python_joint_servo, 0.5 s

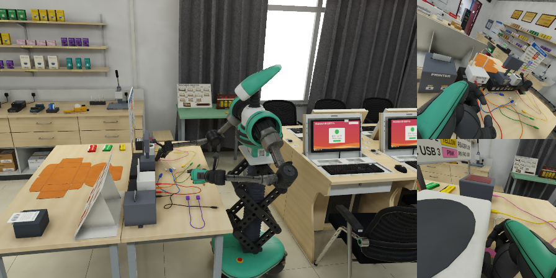R joints 39 11 -26 62 -26 -87 125, 624 -309 28, 48 -14 -87, -15 -99 7, 2, tips 15 34 107, 18 58 109, 6 45 62, -10 43 56, -23 42 50. L joints -19 56 23 107 124 -61 3, 397 287 217, -14 -90 -41, -99 15 1, 12, tips 17 -28 106, 18 -66 108, 7 -44 74, -10 -40 66, -21 -39 59. Torso joints 299. Base. Camera 593 1699 934, -16 -92 -35, -99 16 3
right.servo_j([0.683, 0.192, -0.454, 1.090, -0.456, -1.516, 2.186])
right.gripper.move(0.002)
right.move_thumb(0.015, 0.034, 0.107)
right.move_index(0.018, 0.058, 0.109)
right.move_middle(0.006, 0.045, 0.062)
right.move_ring(-0.010, 0.043, 0.056)
right.move_little(-0.023, 0.042, 0.050)
left.servo_j([-0.335, 0.978, 0.404, 1.870, 2.158, -1.071, 0.059])
left.gripper.move(0.012)
left.move_thumb(0.017, -0.028, 0.106)
left.move_index(0.018, -0.066, 0.108)
left.move_middle(0.007, -0.044, 0.074)
left.move_ring(-0.010, -0.040, 0.066)
left.move_little(-0.021, -0.039, 0.059)
torso.move(0.299)
base.move(0.000, 0.000, 0.000)

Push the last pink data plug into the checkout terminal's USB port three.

right.servo_j([0.717, 0.184, -0.469, 1.037, -0.464, -1.498, 2.161])
right.gripper.move(0.000)
right.move_thumb(0.022, 0.062, 0.086)
right.move_index(0.025, 0.030, 0.085)
right.move_middle(0.007, 0.045, 0.062)
right.move_ring(-0.010, 0.043, 0.055)
right.move_little(-0.022, 0.042, 0.050)
left.servo_j([-0.325, 0.982, 0.392, 1.865, 2.158, -1.068, 0.059])
left.gripper.move(0.011)
left.move_index(0.017, -0.067, 0.108)
left.move_middle(0.007, -0.043, 0.074)
